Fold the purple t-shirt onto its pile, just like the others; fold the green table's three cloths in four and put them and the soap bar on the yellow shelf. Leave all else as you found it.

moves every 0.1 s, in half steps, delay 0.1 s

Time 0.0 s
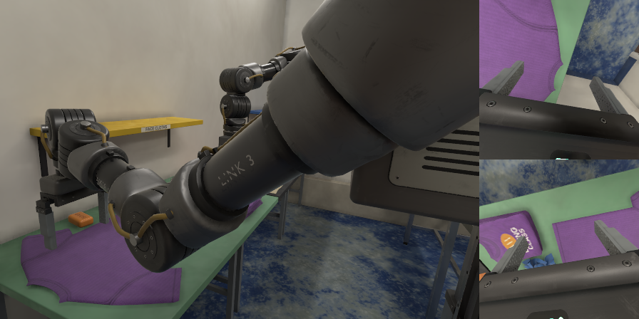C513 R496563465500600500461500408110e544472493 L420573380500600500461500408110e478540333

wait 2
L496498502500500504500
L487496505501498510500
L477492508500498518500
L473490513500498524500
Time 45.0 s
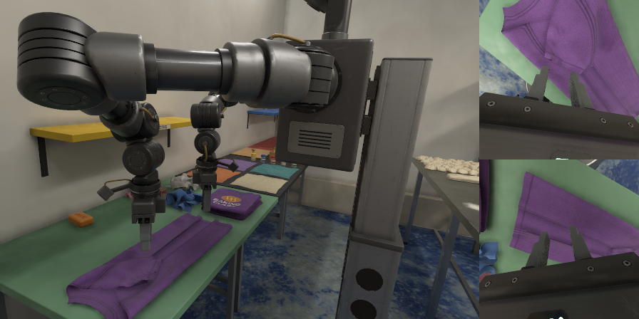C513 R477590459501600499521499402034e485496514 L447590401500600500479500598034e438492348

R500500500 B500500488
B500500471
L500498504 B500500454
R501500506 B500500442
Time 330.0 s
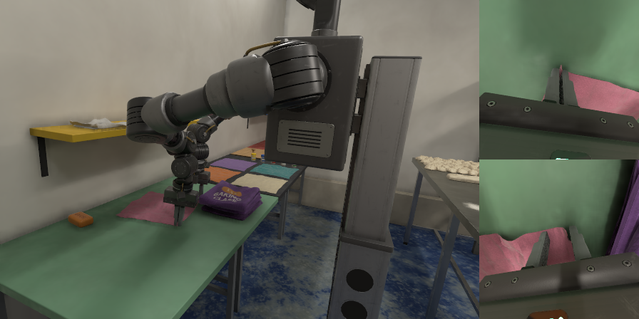C513 R457615537496600500598504483034e499505562 L450614477489599501401489509003e442518425

hold
hold
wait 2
R498502500502500502490
R498502500502500504490
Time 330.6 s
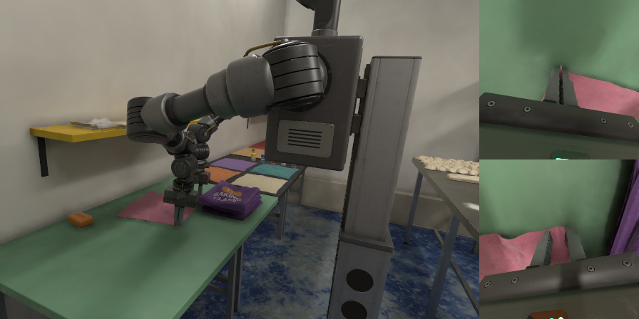C513 R457614537496600501598504483024e499505562 L450614477489599501401489509003e442518425

hold
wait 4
R500502500500500500493
R500502500500500500493
R500502502500500500493
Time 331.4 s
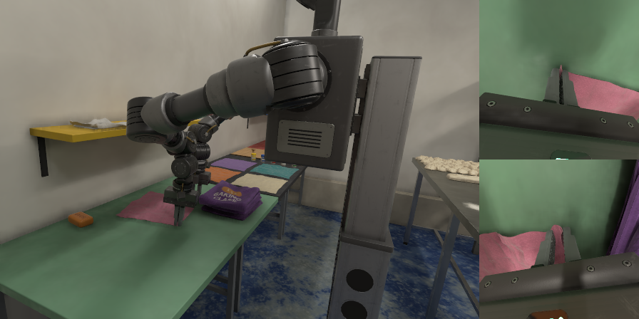C513 R457614537494600501598506483015e499505562 L450614477489599501401489509003e442518425

R498502502500500500493
hold
R500502500500500500495 L500506498
hold
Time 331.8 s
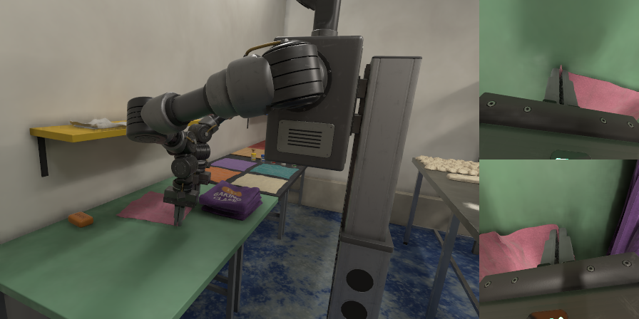C513 R457614537494600501598506483003e500505563 L450614477489599501401489509003e442518425

hold
hold
hold
R500484500496496498500 L500486498503502494500
R502464498494494497500 L498466498505504490500
